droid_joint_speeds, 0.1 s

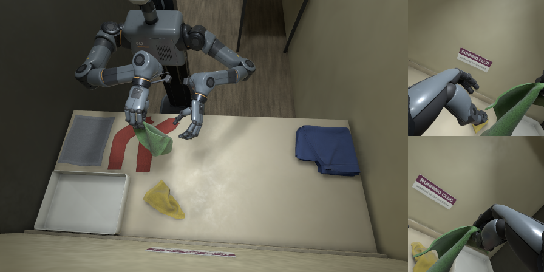R joints 92 27 -56 97 28 -105 79, 615 61 476, 48 -8 -88, 86 -16 48, 0, tips 17 47 119, 25 59 124, 6 58 124, -13 53 121. L joints 21 64 -6 134 42 -60 107, 591 190 394, 47 -73 -49, -85 -52 -5, 55, tips 16 -11 124, 27 -83 125, 6 -82 124, -16 -82 121. Torso joints 643. Base. Camera 949 347 1196, -38 -6 -92, -7 100 -4

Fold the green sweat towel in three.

[0.00, 0.00, 0.00, 0.00, 0.00, 0.00, 0.00, 1.00, 0.000, 0.000, 0.000, 0.000, 0.000, 0.000, 0.000, 0.000, 0.000, 0.000, 0.000, 0.000, 0.00, 0.00, 0.00, 0.00, 0.00, 0.00, 0.00, 0.43, 0.000, 0.000, 0.000, 0.000, 0.000, 0.000, 0.000, 0.000, 0.000, 0.000, 0.000, 0.000, 0.000, 0.000, 0.000, 0.00]
